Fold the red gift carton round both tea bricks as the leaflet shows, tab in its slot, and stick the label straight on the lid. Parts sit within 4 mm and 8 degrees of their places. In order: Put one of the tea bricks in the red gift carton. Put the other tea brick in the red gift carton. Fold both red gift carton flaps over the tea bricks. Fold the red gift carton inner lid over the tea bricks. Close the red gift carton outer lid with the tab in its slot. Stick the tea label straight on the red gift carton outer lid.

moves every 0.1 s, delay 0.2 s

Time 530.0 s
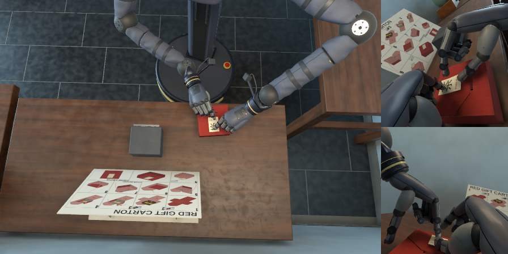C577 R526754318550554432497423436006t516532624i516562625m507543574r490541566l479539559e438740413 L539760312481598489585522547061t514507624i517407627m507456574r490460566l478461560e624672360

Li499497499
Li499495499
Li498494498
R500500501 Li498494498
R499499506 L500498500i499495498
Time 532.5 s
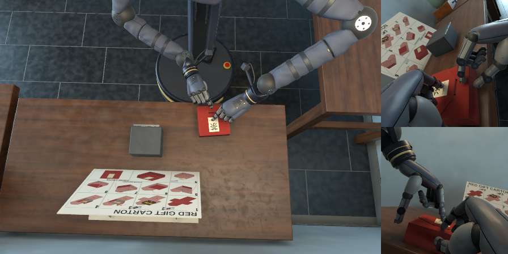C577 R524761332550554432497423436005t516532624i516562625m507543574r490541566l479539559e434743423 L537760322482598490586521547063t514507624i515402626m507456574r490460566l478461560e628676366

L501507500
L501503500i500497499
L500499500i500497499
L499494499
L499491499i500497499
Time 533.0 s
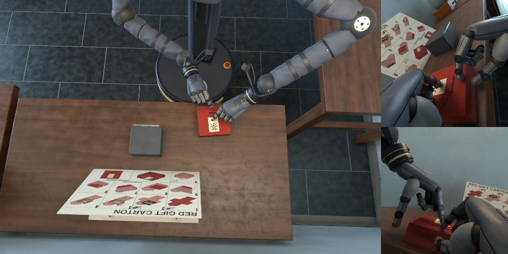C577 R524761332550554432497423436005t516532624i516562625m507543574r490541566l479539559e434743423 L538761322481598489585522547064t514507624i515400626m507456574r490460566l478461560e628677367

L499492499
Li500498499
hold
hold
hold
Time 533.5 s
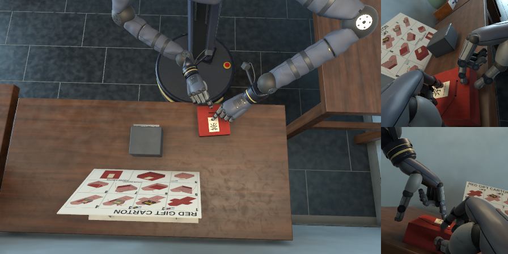C577 R524761332550554432497423436005t516532624i516562625m507543574r490541566l479539559e434743423 L537758322482598490586521547063t514507624i515402626m507456574r490460566l478461560e629675367

hold
R500499501
hold
hold
hold
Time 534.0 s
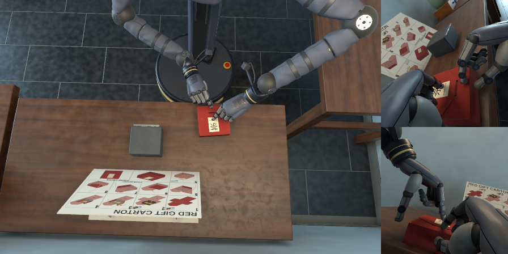C577 R524761332550554432497423436005t516532624i516562625m507543574r490541566l479539559e434743423 L537758321482598490586521547063t514507624i515403626m507456574r490460566l478461560e628675367

L501498486
R500500499 L502497472
R500500498 L501498467
R500500497 L502500471
L503501474
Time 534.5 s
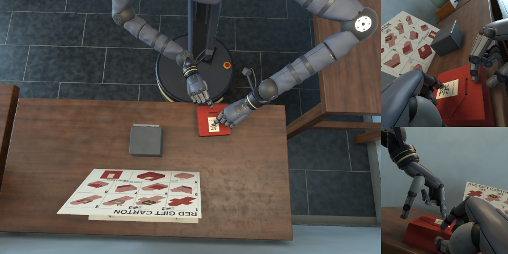C577 R524761332550554432497423436005t516532624i516562625m507543574r490541566l479539559e434743423 L538758314482598490586521547063t515507624i515403626m507456574r490460566l478461560e627673364

R500499500 L502505478
L502511483
L501513490
L501513497
L500509503
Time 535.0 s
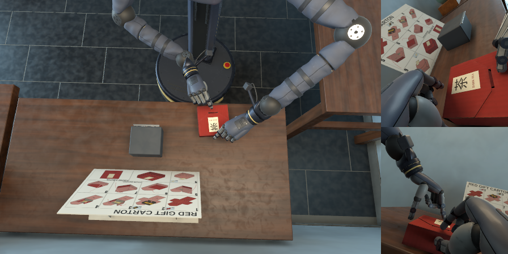C577 R524761331550554432497423436005t516532624i516562625m507543574r490541566l479539559e434743423 L539761302482598490586520547063t515507624i515403626m507456574r490460566l478461560e621674357

L499505506
R500500500 L499501507
R500500499 L499500507
R500500498 L500500506i500495499e499494498
L499500506e499495498
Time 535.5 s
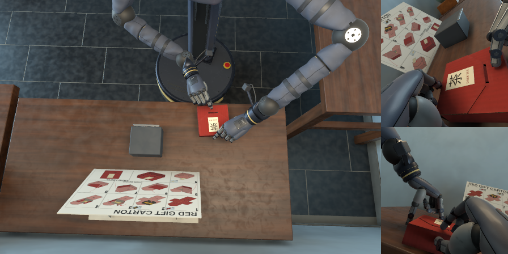C577 R524761331550555432497423436006t516532624i516562625m507543574r490541566l479539559e434743423 L539764304482598490586521547063t515507624i515403626m507456574r490460566l478461560e621676357

Rt499500501 L499500506i501496499e499494498
L499501506i502498499
Rt499501501 Li503500500
Li504502501
hold
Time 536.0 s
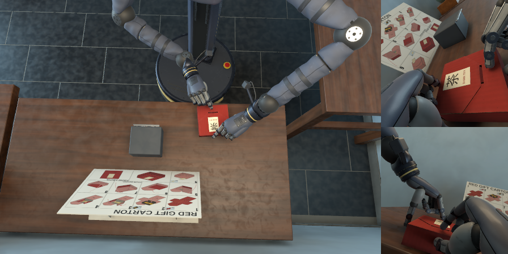C577 R524761331550555433497423436007t515531625i516562625m507543574r490541566l479539559e434742423 L539764306482598490585521548066t515507624i513396624m507456574r490460566l478461560e620673356

Li505501501
R500500499t499501499 Li505502501
R498496503 L500498498
R495490509 L502494491
R489480510t499503499e483497506 L507483490i503500499
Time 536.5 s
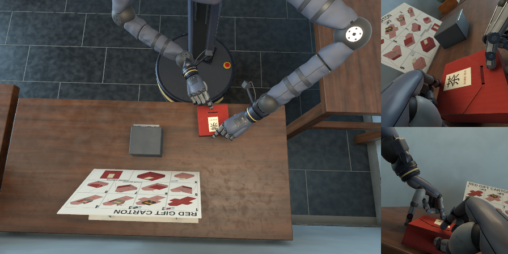C577 R524761331550555433497424436007t515531625i516562625m507543574r490541566l479539559e434742423 L539764305482598489585521548065t515507624i514398625m507456574r490460566l478461560e620673356

R483472509t500501500e477494504 L511471494i499497499
R474470504t501500500e472491503 L519466501i498495498
R467472500e468489502 L528467507i497495498
R465473498t500499500e466486502 L533470510
R466475498e468484502 L534473511i499496499
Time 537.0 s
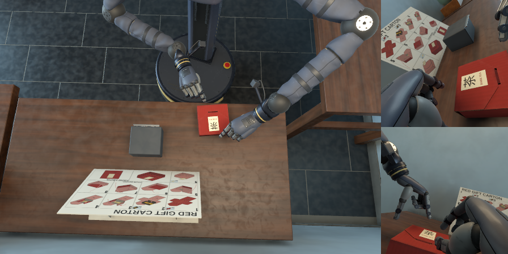C577 R514749335549555432497424436005t515533624i516562625m507543574r490541566l479539559e425740426 L545752303482598490586521547063t515507624i516403626m507456574r490460566l478461560e626671362

R471479498e473485502 L529477510
R477484498e479488501 L522483508
R486491499 L513490505
hold
hold
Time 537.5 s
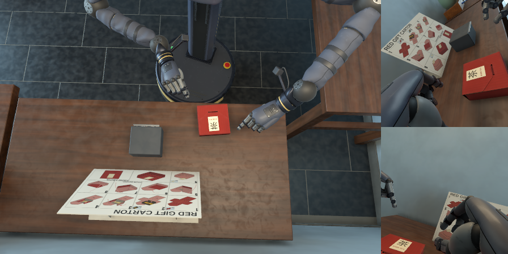C577 R499737334550554432497423436006t515532624i516562625m507543574r490541566l479539559e409733426 L560739308482598490586521547065t515507624i515399625m507456574r490460566l478461560e636668379

hold
hold
hold
hold
hold
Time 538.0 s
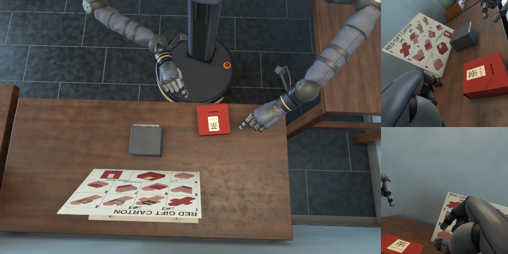C577 R499737334550554432497423436006t515532624i516562625m507543574r490541566l479539559e408732427 L561739308482598490586521547065t515507624i515399625m507456574r490460566l478461560e636668381

hold
hold
hold
hold
hold
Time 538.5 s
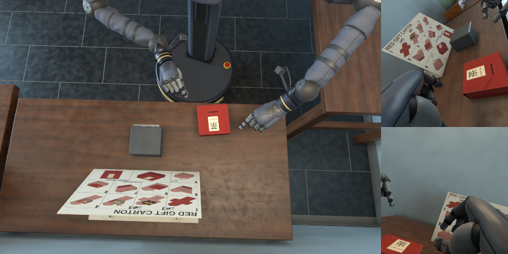C577 R499737334550554432497423436006t515532624i516562625m507543574r490541566l479539559e408732427 L561739308482598490586521547065t515507624i515399625m507456574r490460566l478461560e636668381

hold
hold
hold
hold
hold
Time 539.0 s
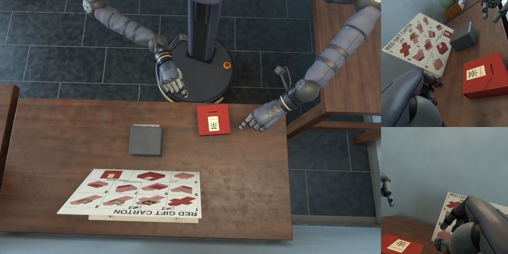C577 R499737334550554432497423436006t515532624i516562625m507543574r490541566l479539559e408732427 L561739308482598490586521547065t515507624i515399625m507456574r490460566l478461560e636668381

hold
hold
hold
hold
hold
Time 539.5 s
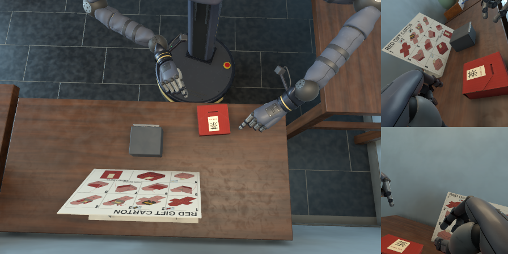C577 R499737334550554432497423436006t515532624i516562625m507543574r490541566l479539559e408732427 L561739308482598490586521547065t515507624i515399625m507456574r490460566l478461560e636668381

done
